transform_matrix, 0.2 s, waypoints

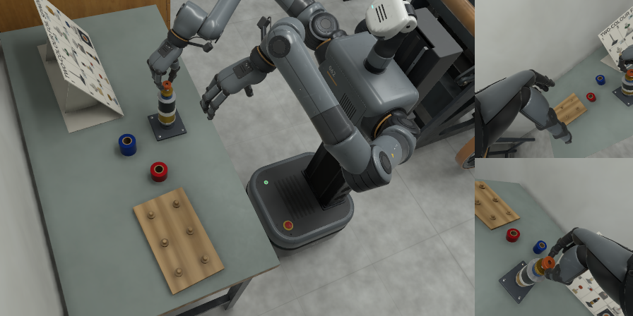R 603 -254 1014, 0 1 -100, 96 28 0, 12, tips 16 25 124, 25 64 125, 6 45 64, -14 42 57. L 534 13 1235, 0 0 -100, -100 0 0, 96, tips 17 13 122, 29 -106 123, 6 -107 125, -18 -107 121. Base. Camera 880 560 2058, -31 -40 -86, -90 41 14
right matrix: -0.282 0.959 -0.001 0.603 0.959 0.282 0.015 -0.254 0.014 0.004 -1.000 1.014; gripper: 0.012; thumb: 0.016 0.025 0.124; index: 0.025 0.064 0.125; middle: 0.006 0.045 0.064; ring: -0.014 0.042 0.057
left matrix: 0.000 -1.000 -0.001 0.534 -1.000 0.000 0.000 0.013 0.000 0.001 -1.000 1.235; gripper: 0.096; thumb: 0.017 0.013 0.122; index: 0.029 -0.106 0.123; middle: 0.006 -0.107 0.125; ring: -0.018 -0.107 0.121
base: 0.000 0.000 0.000

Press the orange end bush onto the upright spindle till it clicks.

right matrix: -0.281 0.960 0.000 0.603 0.960 0.281 0.014 -0.255 0.014 0.004 -1.000 1.006; gripper: 0.000; thumb: 0.018 0.033 0.123; index: 0.024 0.056 0.123; ring: -0.013 0.042 0.057
left matrix: 0.000 -1.000 0.000 0.534 -1.000 0.000 0.000 0.013 0.000 0.000 -1.000 1.235
